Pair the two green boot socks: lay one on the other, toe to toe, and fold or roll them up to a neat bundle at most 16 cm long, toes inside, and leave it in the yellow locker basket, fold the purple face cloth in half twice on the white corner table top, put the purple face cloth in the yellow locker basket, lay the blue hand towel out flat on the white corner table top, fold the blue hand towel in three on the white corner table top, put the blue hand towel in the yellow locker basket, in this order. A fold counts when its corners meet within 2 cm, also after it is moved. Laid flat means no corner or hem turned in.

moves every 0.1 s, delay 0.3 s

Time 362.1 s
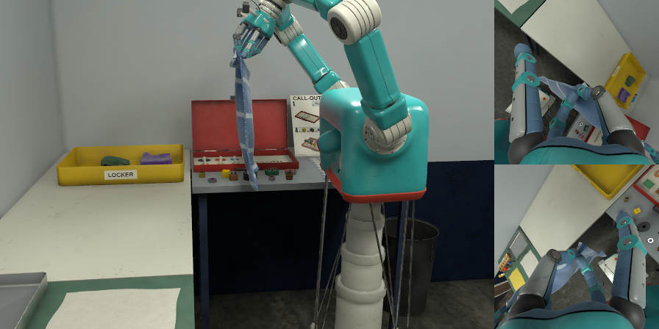C515 R488516668443582496582557505000t500494623i575500622m500506621r424500622e533500734 L492516606444583496417444494000t500505623i582500620m500496621r425500622e557492548

B562567488
B564566489
R503497500500500500500 B566565489
B565565488
B564564488
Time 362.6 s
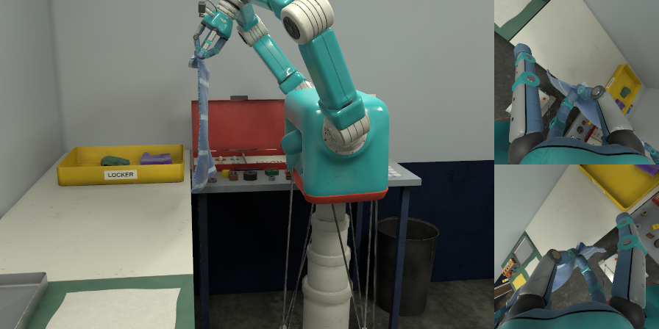C515 R457516662444582495582557508000t500494623i575500622m500506621r424500622e500500730 L463516601445583495417444491000t500505623i582500620m500496621r425500622e530492545

R501499500 B559564488
B554563487
B547563485
B540563484
B531562482
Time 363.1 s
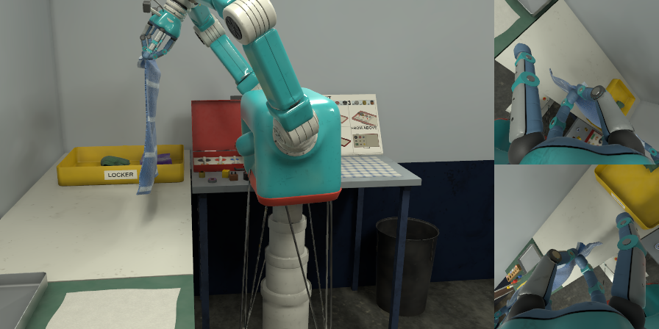C515 R421516655444583492582556511000t500494623i575500622m500506621r424500622e462500724 L429516593445583493418445488000t500505623i582500619m500496621r425500622e498492540

B521562481
B511562479
hold
hold
hold
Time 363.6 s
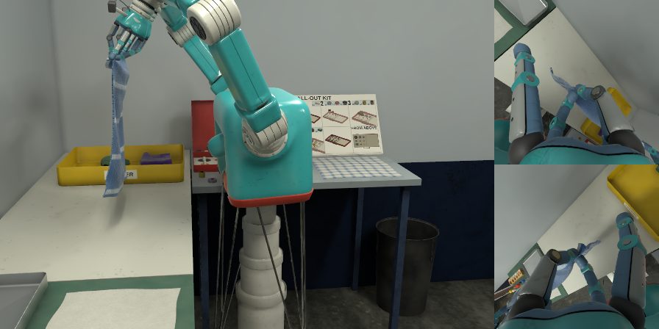C515 R401516650444583491582556513000t500494623i575500622m500506621r424500622e441500720 L411516589445583491418445486000t500505623i582500619m500496621r425500622e481492537

hold
hold
hold
hold
hold
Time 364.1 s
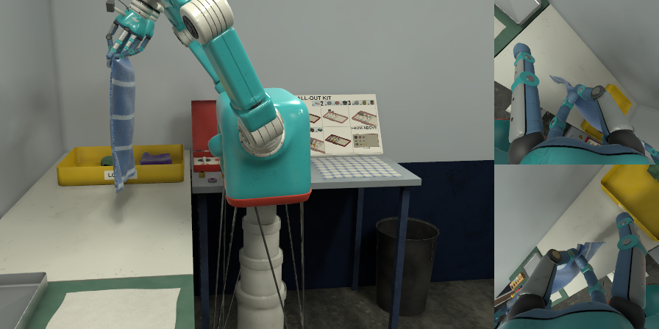C515 R403515653444582493582557510000t500494623i575500622m500506621r424500622e443500722 L410516592445583493418444489000t500505623i582500619m500496621r425500622e478492537

hold
L501499499 B500500501
hold
R500499502 L498500501
R500498502 L502498502
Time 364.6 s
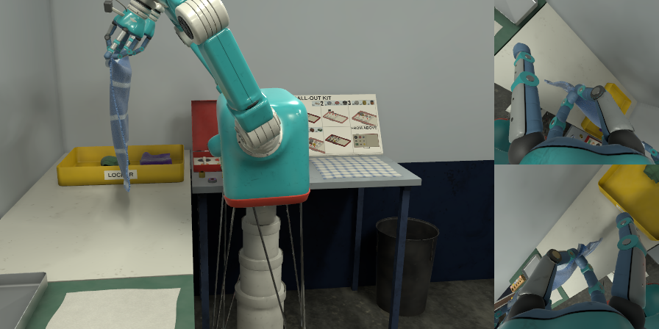C515 R403515656444582495582557507000t500494623i575500622m500506621r424500622e446500724 L409516595445583495417444492000t500505623i583500619m500496621r425500622e475492538

hold
R502498500
hold
R500499501
hold
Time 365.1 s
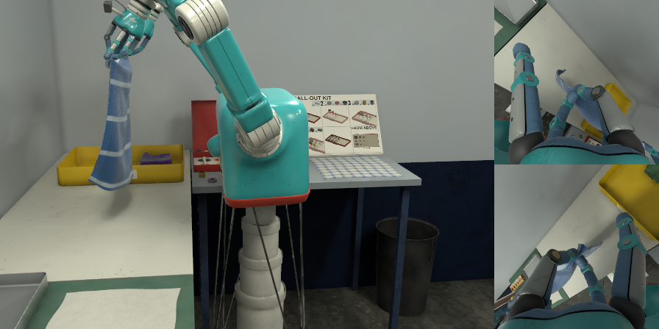C515 R403515656444582495582557507000t500494623i575500622m500506621r424500622e446500724 L408516595444583495417444492000t500505623i583500619m500496621r425500622e474492538

hold
hold
hold
R501499500
hold
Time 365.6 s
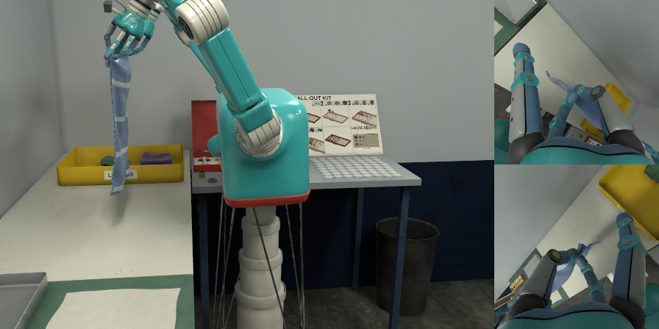C515 R403515656444582495582557507000t500494623i575500622m500506621r424500622e446500724 L408516595445583495417444492000t500505623i583500619m500496621r425500622e474492538

hold
hold
hold
hold
hold
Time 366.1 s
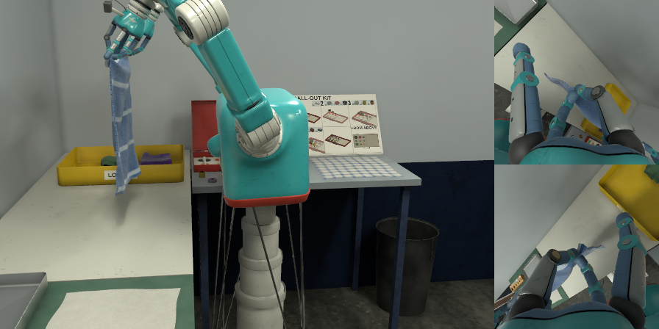C515 R403515656444582495582557507000t500494623i575500622m500506621r424500622e446500724 L408516595445583495417444492000t500505623i583500619m500496621r425500622e474492538

R491501499500500502500 L492501500500501501500
R479504498500500503500 L480503498500501503500
R462508497499500504500 L462507496500500505500
R448511496499500506500 L447511495500500506500
R439513495499500507500 L439513495499500507500
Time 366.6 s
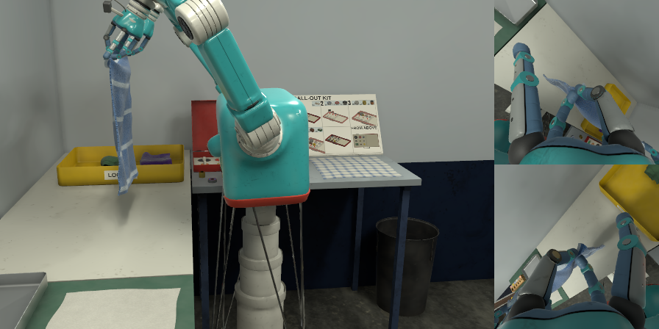C515 R402516656443582495582558507000t500494623i575500622m500506621r424500622e446501724 L407516595444583495418444492000t500505623i583500619m500496621r425500622e473493538

R436513495500500507500 L436513495499500507500e472513515
R436512495499500507500 L437512494499500507500
R437513495499500507500 L437512494499500508500
R436513493499499508500 L437513494499500508500
R438515493499499508500 L439514494500500508500t500472475m500535464
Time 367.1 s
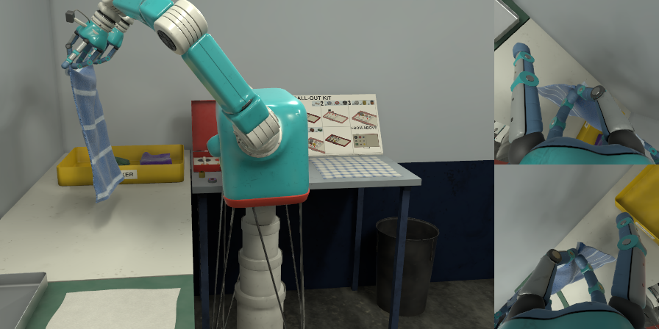C515 R373522654435576495576565506000t500494623i575500622m500506621r424500622e436508718 L378522592436577495424436493000t500504623i583500619m500496621r425500622e460498543

R452520496 L452519495500500506500
R470525498500500502500 L470525497
R495534500500500498500 L495534500500500498500
R516541501501500494500e497507518 L516541501500500494500
R529544503501500492500 L529545502501500492500
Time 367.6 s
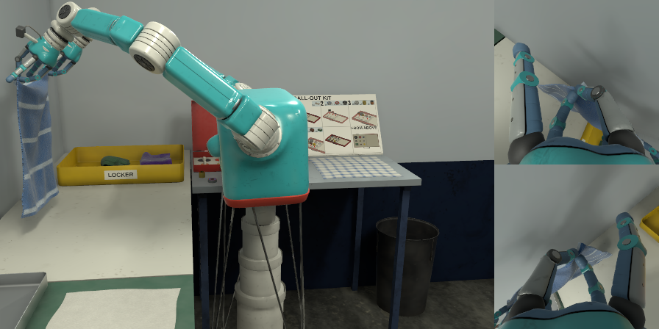C515 R340531651427568494568573506000t500494623i575500622m500506621r424500622e426519705 L345531589427568494432427494000t500504622i583500619m500496621r425500622e444511553

R535544503500500490500 L535544503501500491500e507497481
R538544503500500490500 L537544503501500490500e507498484
R538543504501500490500 L538542503501500490500e506499486
R539543504501500490500 L539543502501500490500
R539543503501500491500 L539543503501500491500
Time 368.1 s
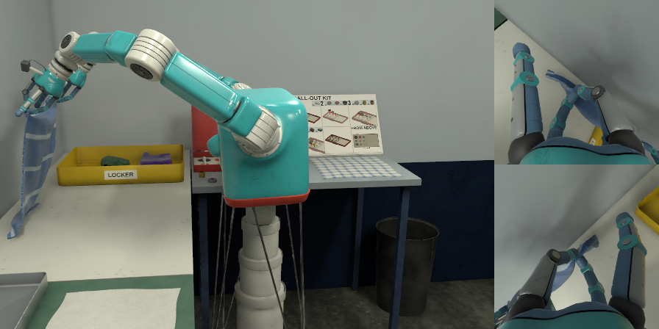C515 R347554652435576494576565507000t500494623i575500622m500506621r424500622e424524713 L353554589435576495425435493000t500504622i583500619m500496621r425500622e444513546

R538542503501500491500 L538543503500500491500
R538542503501500490500 L538542503500500490500
R539541503501500490500 L538542503501500490500
R540540504501500489500e498510506 L539541503501500489500
R541540504501500488500e497511504 L540540503501500488500
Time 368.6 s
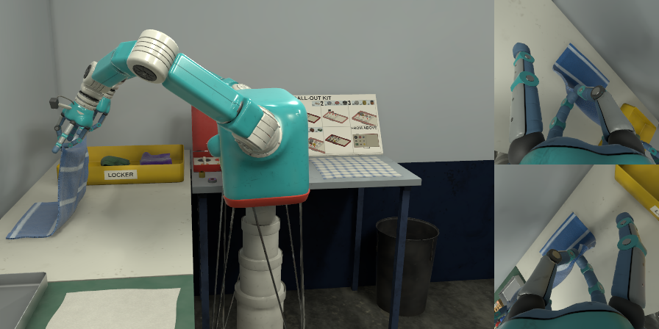C515 R367578654449586496585551507000t500495623i575500622m500506621r424500622e423529722 L373578591449586496415449493000t500504622i583500619m500496621r425500622e446514539

R541539503501500488500e496512503 L541540504501500488500
R542540503501500487500 L541540504501500488500
R541539503501500487500 L541539503501500487500e491512502
R541538503501500487500 L541539503501500487500
R541537503501500488500 L540538503501500488500
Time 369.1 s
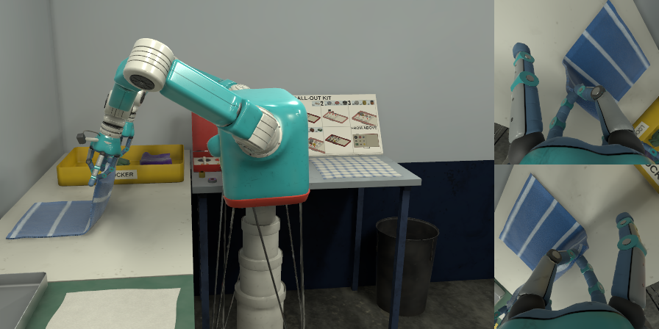C515 R389602656467594497594533508000t500495623i575500622m500506621r424500622e422535726 L394602593467594498406467492000t500504622i583500619m500496621r425500622e443519537

R538533503501500490500 L538533503501500490500
R535528503500500492500 L535528503501500491500
R532522503500500494500 L531522503501500493500
R529518503500500495500 L528518502500500495500e494508507
R526515502501500496500 L526515502500500496500
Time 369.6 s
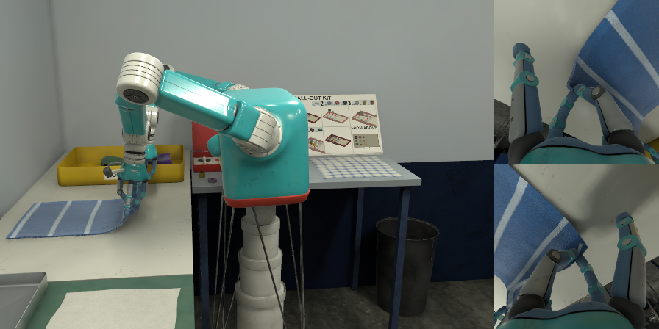C515 R411623657488599499599512508000t500495622i575500622m500506621r424500622e419545726 L416623595488599499401488491000t500504622i583500619m500496621r425500622e438527538

R524513502501500496500e497508496 L524513502500500497500
R518509501500500497500e498504498 L518510501501500497500
R512505501t500528476i501500499m500465465 L512506501t500473476i502500498
Rt500519484i506500497m500473477r495500497 Lt500481484i504500497m500526477r495500498
Rt500501495i514500492m500494494r487500493 Lt500499496i506500496m500505494r486500492
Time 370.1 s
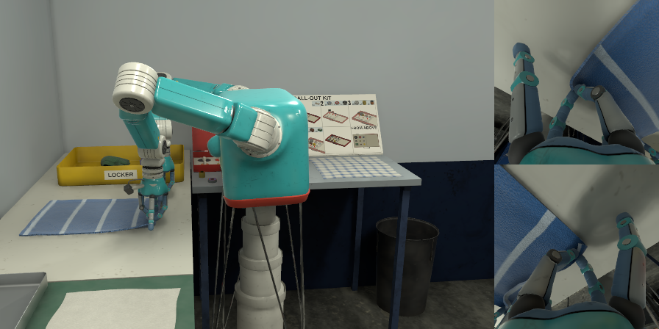C515 R426634659498600500600502508000t500495622i575500622m500506621r424500622e417552724 L431634596498600500400498491000t500504622i583500619m500496621r425500622e434532541

Rt500488500i519500488m500511501r484500491 Lt500513500i512500491m500487501r484500491
Rt500487501i516500489m500515502r486500491 L501498500t500515501i511500492m500484502r486500491
R501499500t500487502m500516504r492500493 Lt500514501i507500495m500483503r490500492
Rt500494501i505500496m500509502 Lt500507501m500491502
Rt500499500m500503501r497500497 Lt500501501i504500497m500497501
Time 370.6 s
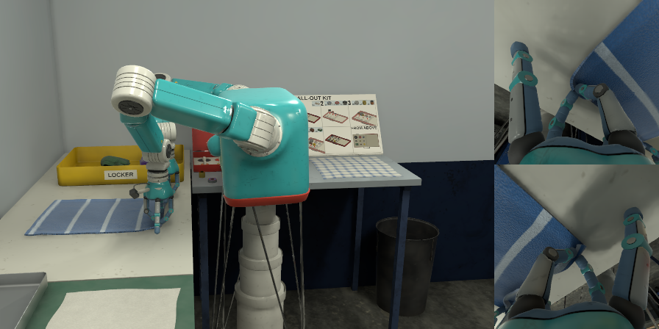C515 R429635659499600500600501508003t500490621i586500616m500507620r414500616e417553724 L434635596499600501400499491001t500508622i586500617m500494620r414500616e433534542

Rm500499500r498500498 Li504500497m500501500r498500498
Lr498500498
Rm500499500 Lt500499500r498500498
Lr498500498
Lr496500496
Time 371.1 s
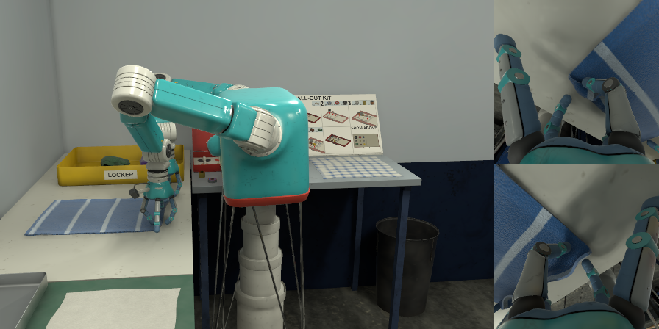C515 R429635659499600500600501508027t500480623i597500608m500520623r409500613e417553724 L434635596499600501400499491027t500520623i595500610m500480623r407500612e433534542

R501498500 L500498500
R501493500 L501493500
R501488500500499500500m500499500r494500495 L502488500500501500500
R502485501500495500500m500499500r496500497 L502485500500505500500
R502485501500489500500m500500499 L503485500500512500500
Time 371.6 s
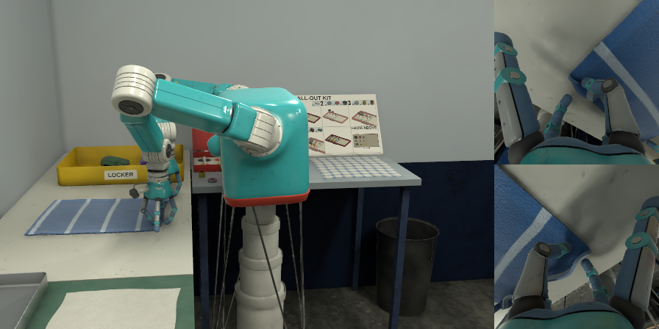C515 R429635659499600500600501508025t500480623i597500608m500519623r410500614e417553724 L434635596499600501400499491025t500519624i596500609m500480623r408500612e433534542

R502491500500475500500m500501500r497500497 L503491500500525500500
R503500500500463500500m500501500 L502500500500536500500
R503505500500459500500r497500498 L502505500499540500500e498504503
R502505501500461500500r498500498e499500496 L502505500499540500500e498503505
R502501501500461501500r497500497e500496497 L503502501500540500500e499501502
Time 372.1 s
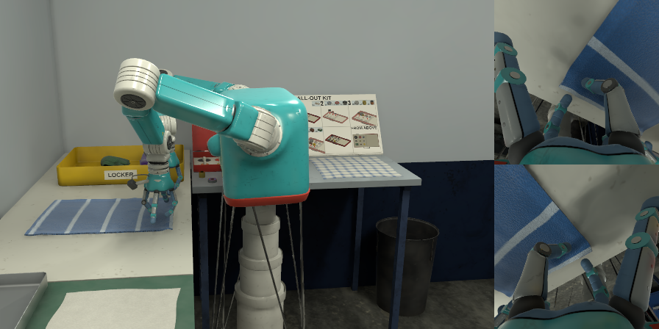C515 R429630659499600500596501528025t500480623i597500608m500519623r406500611e418549725 L435629596499600501401499511025t500519624i596500609m500480623r408500612e436530540

R503498500499460501500 L503498500500540500500
R503497500500460500500r499500499 L503496500500540500500
R503495501500461500500 L502494500500539500500
R503493501500460500500e501492499 L503494500500539500500e502495500
R503493501500460500500e501492500 L503494500500539500500
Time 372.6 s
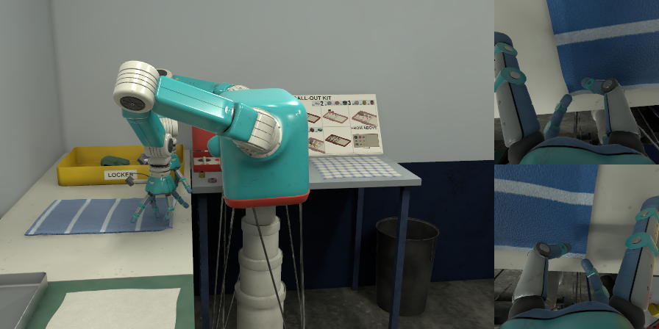C515 R431631659499600500551501586025t500480623i597500608m500519623r404500609e417549724 L436631596500600500435499576025t500519624i596500609m500480623r408500612e435531541

R503493501499461500500e502494499 L503494500499540500500
R503494500499461500500e501496502 L503494500499540500500
R503494500500461500500e501496499 L503494500500540500500
R503493500500460500500e501495500 L503493501500540500500
R503494501500459500500e501495502 L503493500500541500500
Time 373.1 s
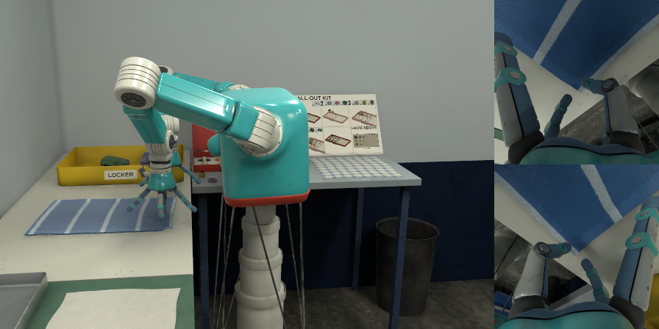C515 R432629660499600500480500598025t500480623i597500608m500519623r404500608e418546724 L437629596500600500503500600025t500519624i596500609m500480623r408500612e436529540

R503493501499458500500e502494501 L503493500500541500500
R503493501499460500500 L503494500500539500500
R503493501499463500500 L503493500500538500500
R503493501500464500500 L503492500500537499500
R503493500500465500500 L504493500499535499500
